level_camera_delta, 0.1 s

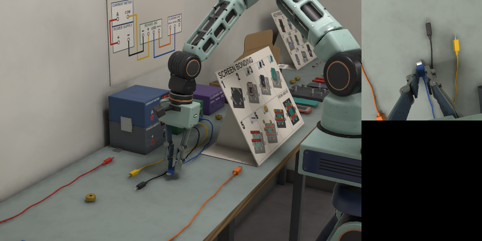R -18 620 1366, -10 99 -5, -89 -7 46, 16. Base. Camera 659, 0 34 94, 100 0 0

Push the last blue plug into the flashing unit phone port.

R498466526500500500484
